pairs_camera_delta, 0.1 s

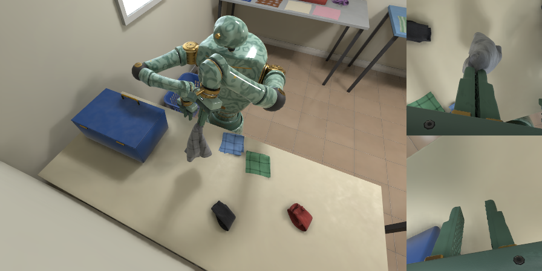R -89 -110 1088, -2 56 82, 77 54 -35, 28. L -8 -52 717, -21 75 63, -56 -62 55, 2. Base. Camera 960, 1 -56 -83

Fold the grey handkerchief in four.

R: position x=+0 y=+0 z=+0 | L: grip=-2 | base forward=+0 left=+0 turn_left=+0.0
